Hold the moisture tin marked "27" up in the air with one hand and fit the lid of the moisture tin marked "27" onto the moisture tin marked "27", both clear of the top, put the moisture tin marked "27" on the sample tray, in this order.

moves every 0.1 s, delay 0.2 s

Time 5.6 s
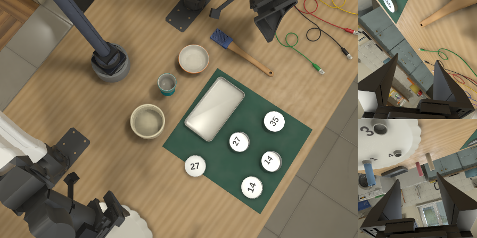C579 R467692225566563459563485576075 L558693345561562451511554583075

hold
L498499496501502500500
L495497491502505499500
L489493481504510498500
L484491471506516497500
L478490461507522495500
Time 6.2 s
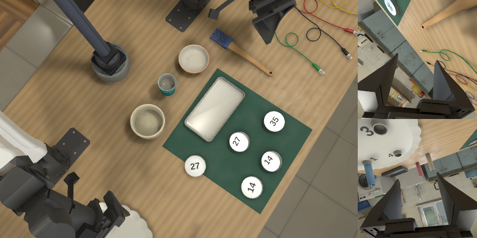C579 R467692225566563459563485576075 L556693342558563449518552584075

L474490452508526493500
L470492445509529492500
L468494442509531491500
L466499442509531491500
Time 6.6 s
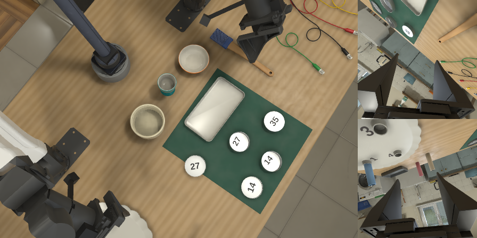C579 R467692225566563459563485576075 L548689326546564439545543579075

L466501443508531491500
L466503443507532491500
L467507443506532490500
L466512444506532490500
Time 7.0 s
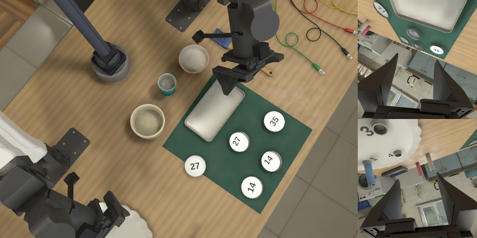C579 R467692225566563459563485576075 L533689301523568430582526552075

L467516446505531490500
L470520452504529491500
L473524457503527491500
L477524465502523492500
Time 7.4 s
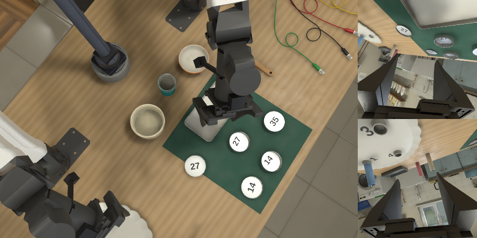C579 R467692225566563459563485576075 L522693282505570429597512519075

L482522472502519494500
L488517480501514496500
L493512487500510497500
L495508492500506498500
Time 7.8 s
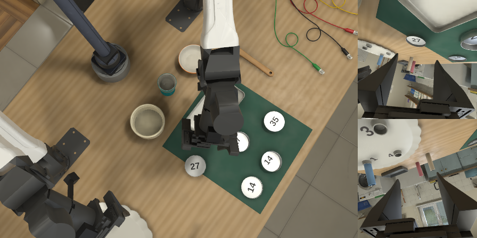C579 R467692225566563459563485576075 L514702269491573432599502490075

hold
hold
L499499497499501500500
L499499497499501500497
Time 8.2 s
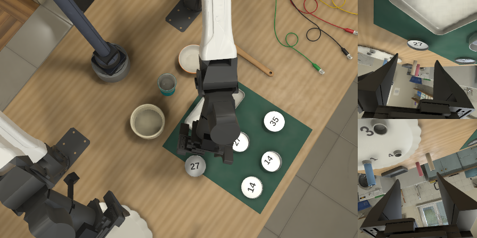C579 R467692225566563459563485576075 L513705267489574433599500484075

L496504491499500499500
L493510481498499498500
L494519478497498497500
L494527482498498497500
L496527489498498497500
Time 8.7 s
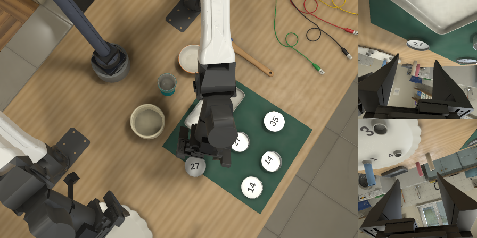C579 R467692225566563459563485576075 L512707264490573432599499484072

L498521495
L499514499
L499508499500500499500
hold
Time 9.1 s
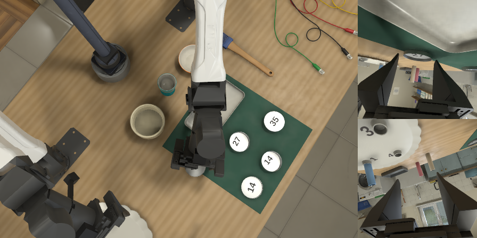C579 R467692225566563459563485576075 L511716259494571430599495487072

hold
R500500500500500500497 L500507502501500500492
hold
hold
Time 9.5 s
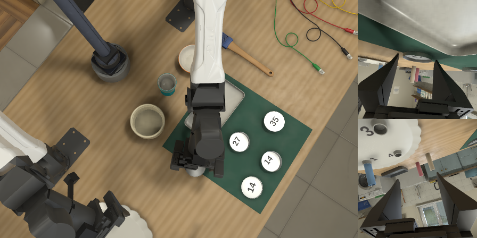C579 R467692225566563459563485576075 L511716258495570429599494487072

L498508503502500500492
hold
L500507503502500500493
hold
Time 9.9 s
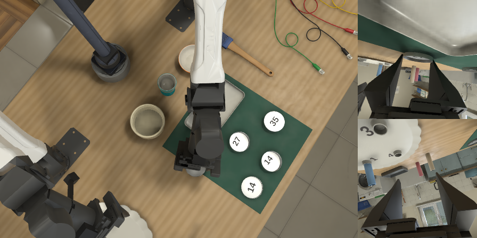C579 R467692225566563459563485576072 L510716258495570429599494487056

L498508503502500500492
hold
R501497500 L500501502
R503491501 L500492500501500500500
R510483505500498497500 L499481499500497507500
R520475511499495492500 L501471499498492517500
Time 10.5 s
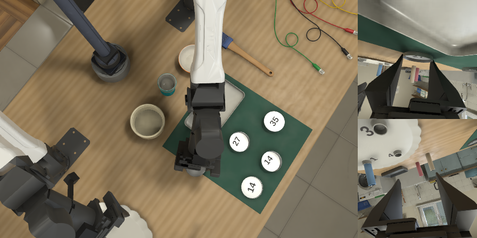C579 R467691225566563459563485576072 L511715258495570429599494487055

R530475517499491486500 L504461498497487528500
R537479522499488482500 L508456497497483535500
R542483525500485480500 L512455498498481539500
R544487527502483480500 L515458501500482541500
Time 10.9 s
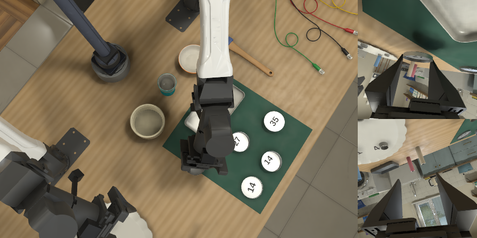C579 R474684229574556463556479580072 L511708259488569429599514497055

R544488528503482481500 L518461502501484542500
R544487529502481481500 L522464501502485541500
R544488529502480482500 L524465500503487540500
R544490529503479483500 L526466500504488540500
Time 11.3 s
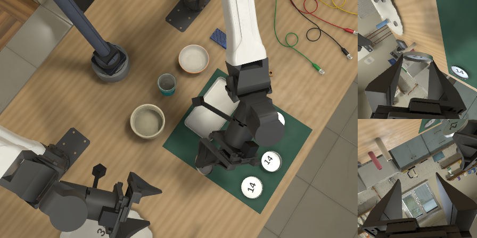C579 R491678239592534482530466589072 L517693259471557423575564519055

R542490527503479484500 L526469500505491538500
R540489524503480485500 L525472501505493536500
R534491520502482488500 L520475500505495530500
R529493516501485490500 L515478500504496524500
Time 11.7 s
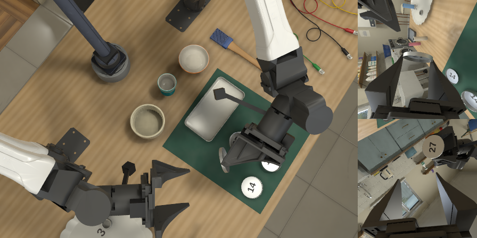C579 R511672251599507512492460591072 L528678259456539420522592533055

R521495511501490494500 L507483498502498515500
R516498506501496497500 L499489497501499507500
R510499503 L498495498
L499498499
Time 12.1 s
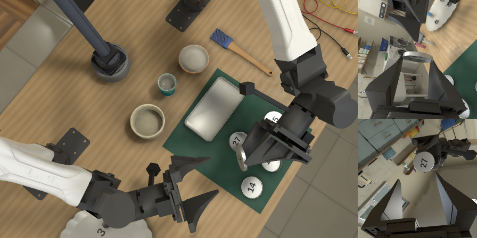C579 R520670256596496528472461588072 L532671259450530419494592538055

hold
hold
R508496508500501501497
R515495515500502502500
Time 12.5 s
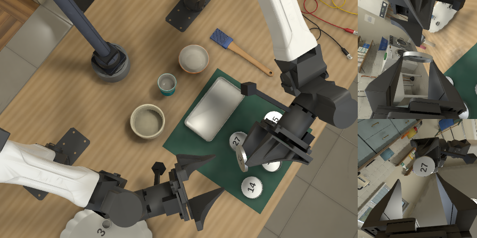C579 R522670257596496529472461587072 L532670259449530419492592539055

R520495517501503503500
R520496512501503503500
R519498509501503503500
R516499506
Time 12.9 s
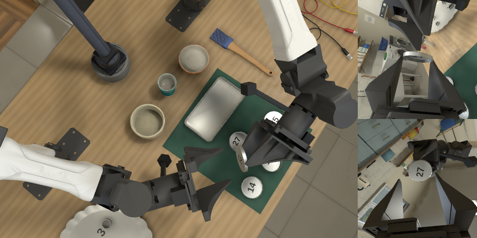C579 R528668262597498526475459588069 L532670259449530419492592539055

R512500504
R508500502500501501500
hold
hold
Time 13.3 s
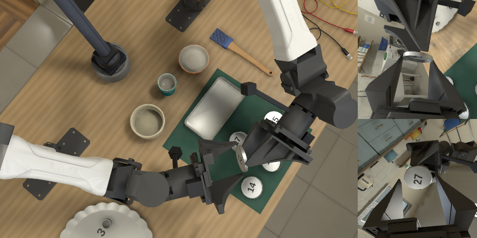C579 R533668264597500524478458588069 L532670259449530419492592539055

hold
R502500500500500500480 L499497499499500500490
hold
hold
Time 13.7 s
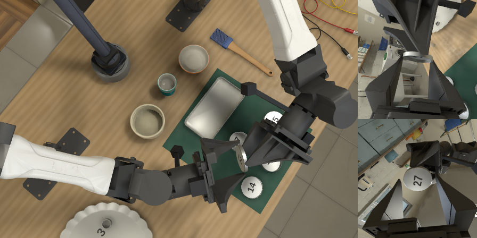C579 R534668264597500524478458588069 L532670259449530419492592539055

hold
L499498500500500500520
hold
R501500500500500500490
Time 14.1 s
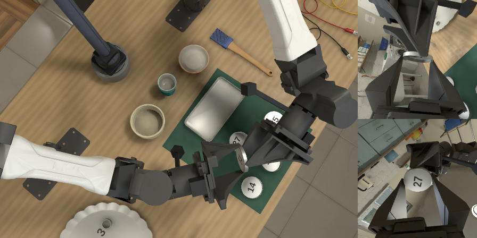C579 R534668264597500524478458588055 L532670258450530419492592538056

hold
R500500501
R496500499 L503500501
R490501498500500502500 L509502504500500499500
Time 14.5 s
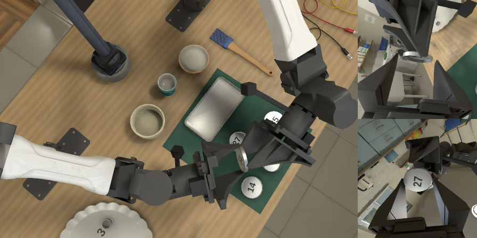C579 R534668264597500524478458588055 L532670258450530419492592539075

R484504493499503509500 L513505508498500490500
R481509487497505517500 L518509511497499480500
R480518483496506526500 L517517517497500470500
R480526481495507532500 L512522522497501464500
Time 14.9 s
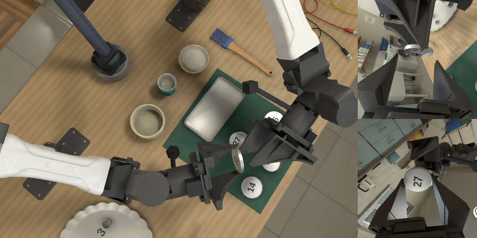C579 R530669262597509522484457589055 L535671261452532418500593537075

R482530480494506535500 L505525524497503460500
R484531480493504536500 L502526524499505459500
R486533480492502537500 L501528522501507459500
R487534482492500538500 L500528520503508459500
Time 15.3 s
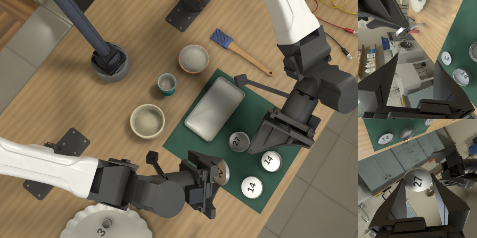C579 R523679256588546513507461592055 L539679267468547418539586533075

R488536483492498539500 L500530519505510459500
R489537485492496539500 L500531517506511459500
R489535490493494536500 L501530513507511462500
R491532493495494533500 L501528509508511466500
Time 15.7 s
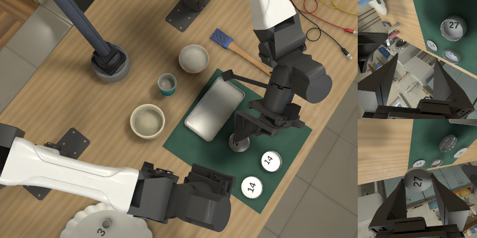C579 R518694248548588505524482595055 L539693276493564423586543527075

R493527496496494528500 L502524505507509473500
R495523498497494523500 L501520503505507481500
R496517499499496514500 L501515501503504490500
R498512499 L500512501502502496500
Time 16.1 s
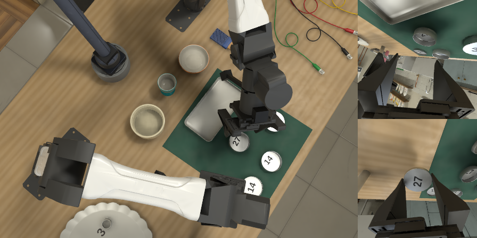C579 R515706245508600500520498598055 L539703280511570430599501517075

R499506501
hold
hold
hold
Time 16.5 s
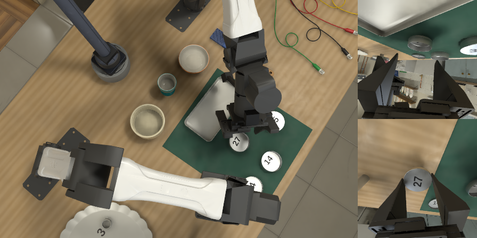C579 R514709245500600500518500598055 L540706280514571431599495514075

R499510501 L502509492501500499497
R499518502 L504515485
R499521501499501501500 L504521485502500499500
R499519501499501500500 L502522490
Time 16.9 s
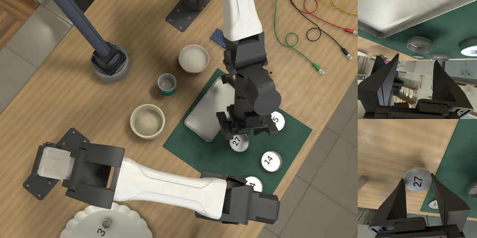C579 R514713246500600501518500598055 L540709277514571431599495515072

R499515500 L501518494501501499500
R499512500 L501513496
L501508499
hold
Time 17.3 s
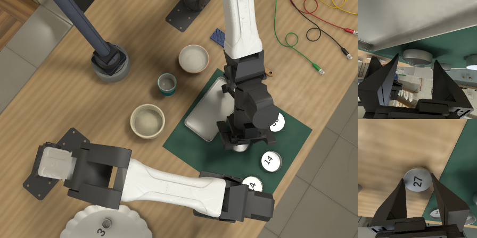C579 R514718246500600500519500598055 L541716275514572432599494514072

hold
hold
R499503500500500501517 L499505501501500500477
hold
hold
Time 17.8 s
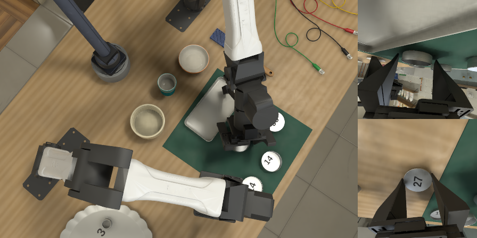C579 R514718245500600500519500598055 L541716274514572432599494514072

hold
R500498500 L500501501
R501491500500500500500 L500493500500500499500
R502482501500501495500 L498484499498499505490
R503474502501503487500 L500474498494494515500
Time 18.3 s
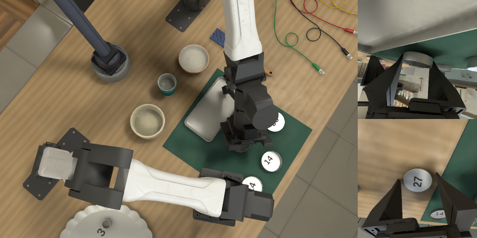C579 R513718246499600500519500598072 L542716274514572432599494515055

R503465505503506477500 L499465494491491526500
R505459506506508467500 L499458493489488534500
R505456508507508462500 L498457492490487538500
R505456510508506461500 L496459492492488540500
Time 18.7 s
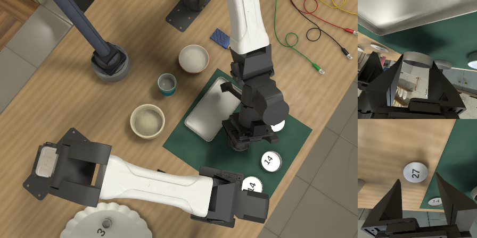C579 R515707247521598502524493597072 L541707274503569428595519522055

R504458513508504462500 L495461489495490541500
R503459515509502462500 L496462486496491541500
R504458518508499462500 L496464484498492541500
R506458520507497463500 L495465484500494541500
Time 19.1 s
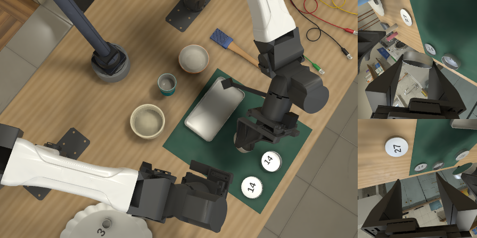C579 R517692250564576507522473594072 L539693271483558421572563531055

R509461521507495464500 L494466483502497539500
R513468518506494468500 L492469484503499535500
R516476516504494472500 L489474486504500530500
R517483513502494477500 L490480489504500525500
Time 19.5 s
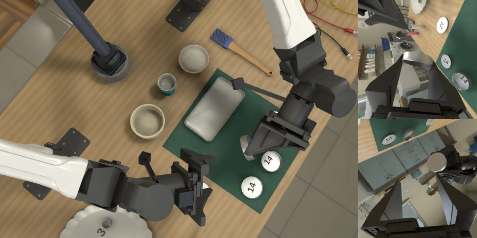C579 R521674258594529517497456590072 L537677263459540418520592535055

R516489510501495484500 L490487491503501517500
R513494506501498492500 L491493494501501508500
R508497503 L493496497500500503500
hold
